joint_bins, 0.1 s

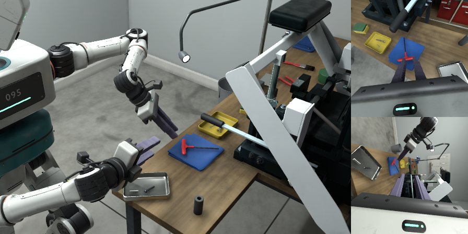R joints 67 7 -48 64 -68 67 -133, 529 161 962, -14 96 -26, 24 29 93, 36. L joints 90 78 -92 137 51 -94 -88, 429 398 830, 48 40 -78, 59 -81 -5, 24. Torso joints 217. Camera 1056 -463 1632, -48 67 -57, 80 60 4

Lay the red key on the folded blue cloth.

128 128 128 128 128 128 128 71 128 128 128 129 129 127 128 49 128
